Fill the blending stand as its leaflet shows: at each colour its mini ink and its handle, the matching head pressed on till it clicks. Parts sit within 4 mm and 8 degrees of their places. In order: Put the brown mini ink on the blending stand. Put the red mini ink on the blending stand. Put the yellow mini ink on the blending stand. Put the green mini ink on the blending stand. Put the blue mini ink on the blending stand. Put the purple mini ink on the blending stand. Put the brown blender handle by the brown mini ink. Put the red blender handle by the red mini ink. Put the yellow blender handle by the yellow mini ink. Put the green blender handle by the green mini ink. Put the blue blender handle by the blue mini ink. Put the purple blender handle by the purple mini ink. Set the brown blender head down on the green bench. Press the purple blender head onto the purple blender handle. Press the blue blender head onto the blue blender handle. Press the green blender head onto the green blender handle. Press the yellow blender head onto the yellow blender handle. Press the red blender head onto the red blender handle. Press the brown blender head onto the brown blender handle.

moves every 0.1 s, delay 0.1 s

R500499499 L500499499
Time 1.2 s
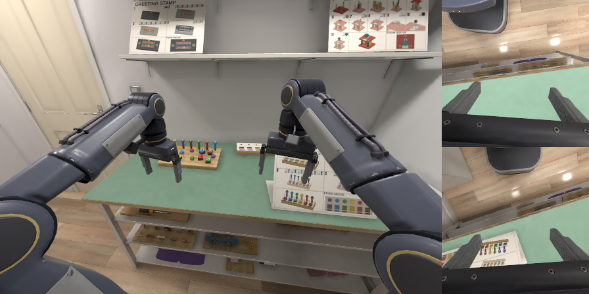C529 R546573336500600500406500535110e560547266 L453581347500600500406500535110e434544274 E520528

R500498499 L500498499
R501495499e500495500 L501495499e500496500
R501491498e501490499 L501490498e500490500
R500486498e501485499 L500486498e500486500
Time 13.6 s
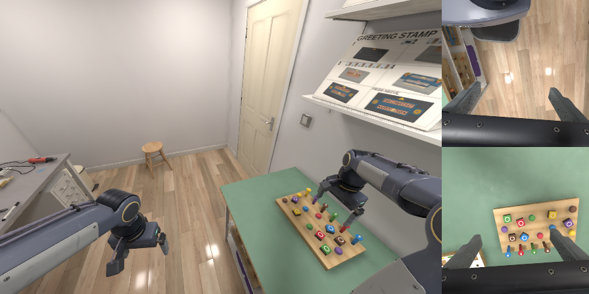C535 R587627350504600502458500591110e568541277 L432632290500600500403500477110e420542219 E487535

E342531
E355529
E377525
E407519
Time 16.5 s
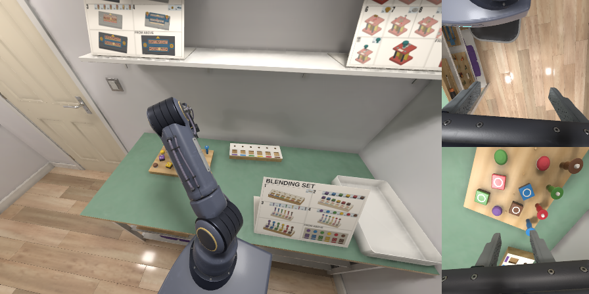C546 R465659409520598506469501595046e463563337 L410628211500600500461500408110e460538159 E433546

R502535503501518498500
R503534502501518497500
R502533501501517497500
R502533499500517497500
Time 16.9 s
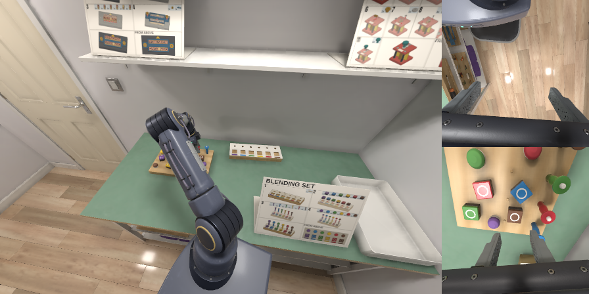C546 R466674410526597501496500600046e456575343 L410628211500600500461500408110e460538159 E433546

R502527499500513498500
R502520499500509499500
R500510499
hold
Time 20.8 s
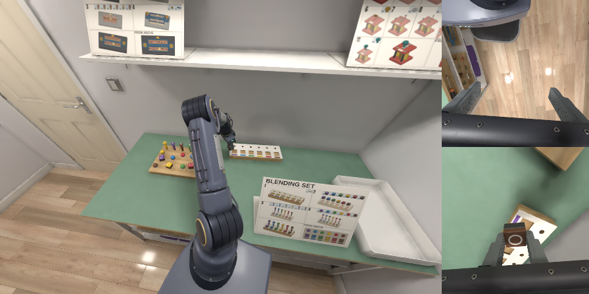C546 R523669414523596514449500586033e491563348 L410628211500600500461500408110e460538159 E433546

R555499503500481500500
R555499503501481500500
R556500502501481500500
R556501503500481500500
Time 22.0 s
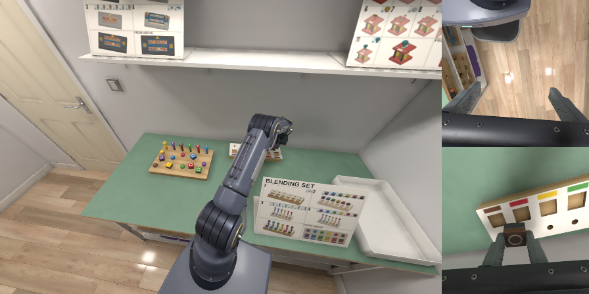C546 R591677419505596527402500520033e544588350 L410627211500600500461500408110e460538159 E433546

R515521500501491500500
R504512500
R501504499500499499500
hold
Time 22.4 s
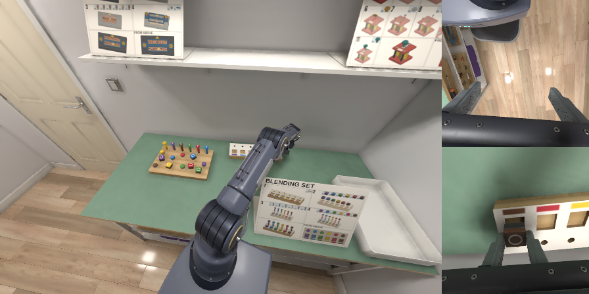C546 R597685419502596528400499509033e548596350 L410627210500600500461500408110e460538159 E433546

hold
hold
hold
R498499500
hold
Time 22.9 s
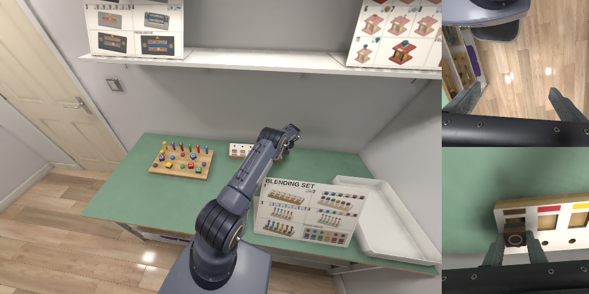C546 R597685419502596528400500508033e548596350 L410627211500600500461500408110e460538159 E433546

R498498500
R499498499
hold
hold
R500500499
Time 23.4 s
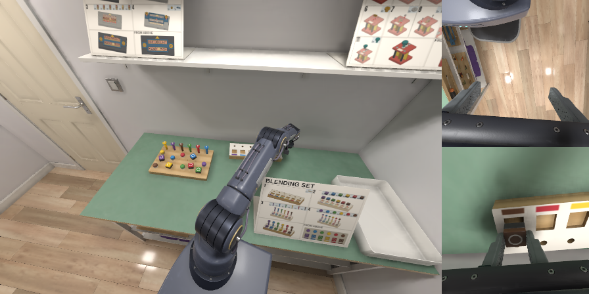C546 R597685419502596528400500508033e548596350 L410627211500600500461500408110e460538159 E433546

R500502499
R500503499
R500504500
R500504500
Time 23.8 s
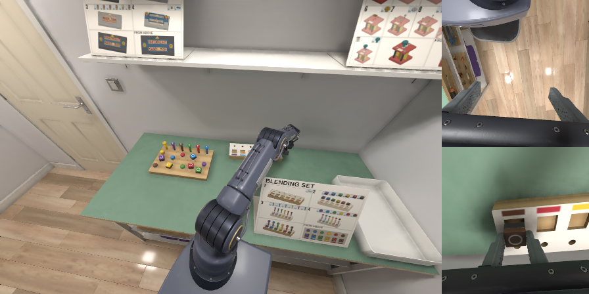C546 R597686419502596528400500508033e548597350 L410627211500600500461500408110e460538159 E433546

R499504499
R499503499
R499504499
R500503499
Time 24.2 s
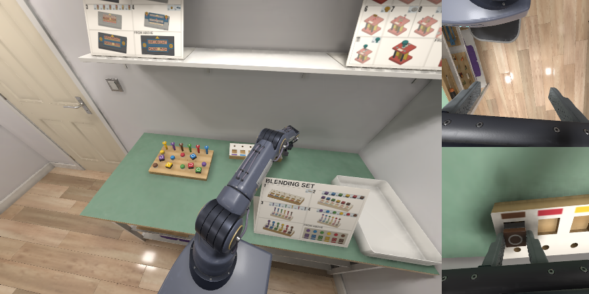C546 R597688419502596528400500508033e548598350 L410627211500600500461500408110e460538159 E433546

R500504499
R500504499
R499504499
R499502499
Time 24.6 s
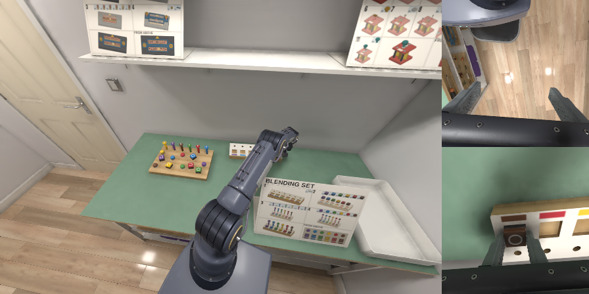C546 R597690419502596528400500508033e549600351 L410627211500600500461500408110e460538159 E433546

R499501499
hold
hold
R499501499500500500513
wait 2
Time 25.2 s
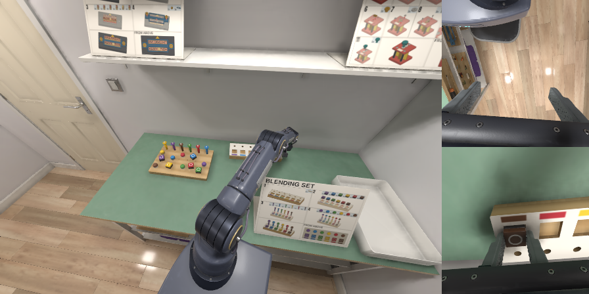C546 R597691419502596528400500508041e549600351 L410628211500600500461500408110e460538159 E433546

hold
hold
hold
hold
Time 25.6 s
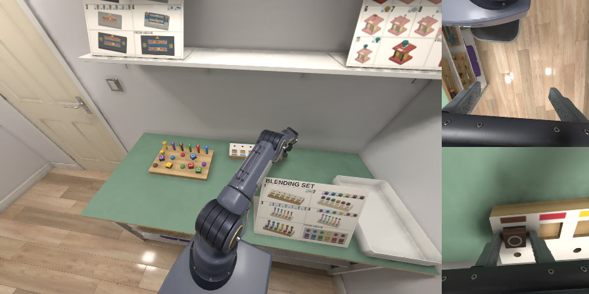C546 R597691419502596528400500508046e548600351 L410627211500600500461500408110e460538159 E433546

R500488499
R497477499
R482474496
R465480493499499500500
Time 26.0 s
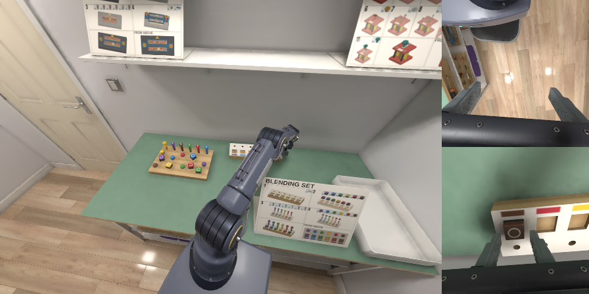C546 R594684419502596528400500509046e546592350 L410627210500600500461500408110e459538159 E433546

R451486491498498500500
R446493489498497500495
R445498489498497500500
R444499489498498501500
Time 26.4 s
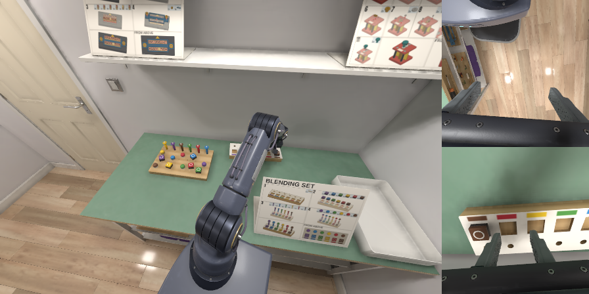C546 R572680415502597526400500505046e535576349 L410628211500600500461500408110e460538159 E433546

R445499489498498501500
R445499489498498500500
R445499490498498500500
R444499490498497500500
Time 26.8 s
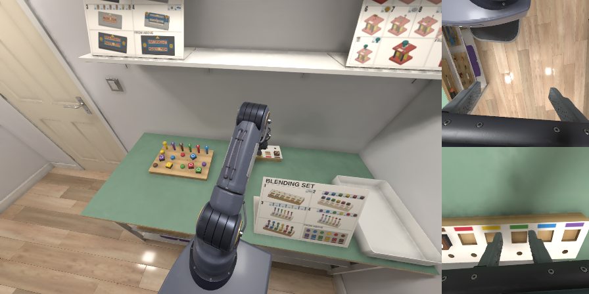C546 R548680411501597523400500502041e523567348 L410627211500600500461500408110e460538159 E433546

R446499489
R446499489499498500500
R444499489498498501500
R445499489498497500500
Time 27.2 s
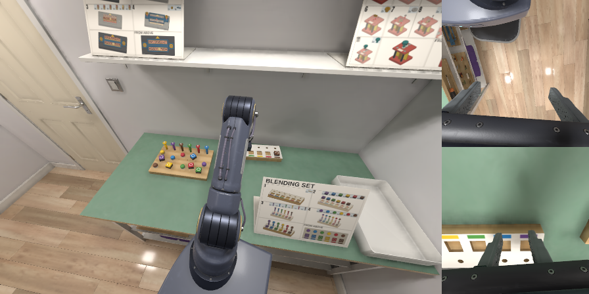C546 R525680406500598521400500499041e512562347 L410628211500600500461500408110e460538159 E433546

R445499489498497500500
R444500489
R445500489499498500500
R444500489498497500500
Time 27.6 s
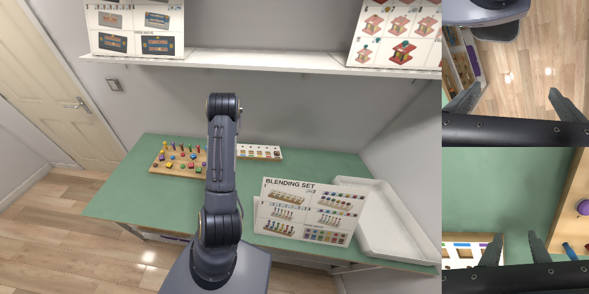C546 R501681402499598519400500495041e499559346 L410628211500600500461500408110e460538159 E433546

R445500489498497500500
R445501489498498500500
R444501489498498500500
R446501489499498500500
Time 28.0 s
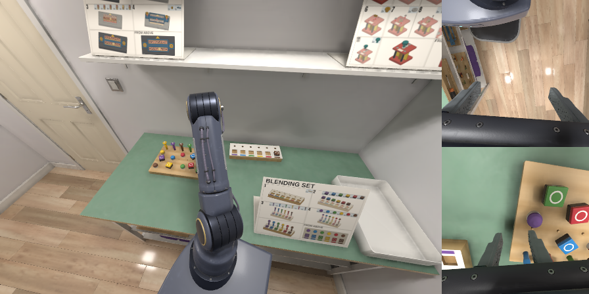C546 R478681398499599516400500492041e485559344 L410628211500600500461500408110e460538159 E433546

R445502489499498500500
R449504490499498500500
R459506492499498500500
R472506494
